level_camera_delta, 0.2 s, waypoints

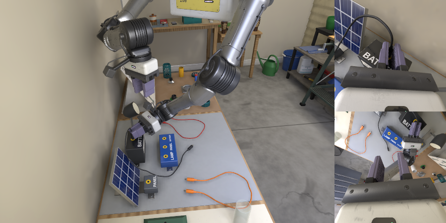R -92 333 608, 0 100 0, -75 0 66, 32. L -172 582 698, -81 23 -54, -56 0 83, 11. Base. Camera 697, -3 57 82, 100 6 0

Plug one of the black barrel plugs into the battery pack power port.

R500500500 L505512501501500499489 B500500500
